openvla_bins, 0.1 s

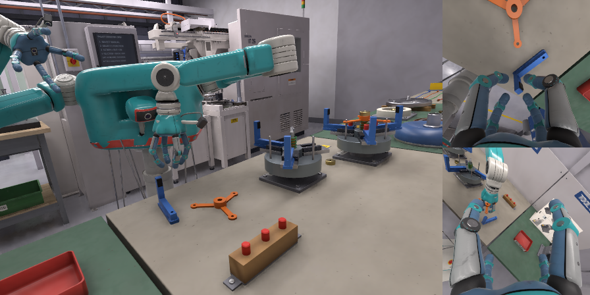R -414 -207 607, 80 50 -32, -55 41 -73, 126, tips 0 -73 123, 72 0 123, 0 72 123, -72 0 123. L -132 38 659, 0 97 23, 54 19 -82, 37, tips 0 25 123, 25 0 123, 0 -25 123, -26 0 123. Base. Camera 330, -9 -96 -27

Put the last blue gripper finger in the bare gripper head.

128 128 128 128 128 128 255 128 128 128 128 128 128 128 128 128 128 128 128 122 131 129 128 132 128 75 128 128 128 128 128 128 128 128 128 128 128 128 128 128 128
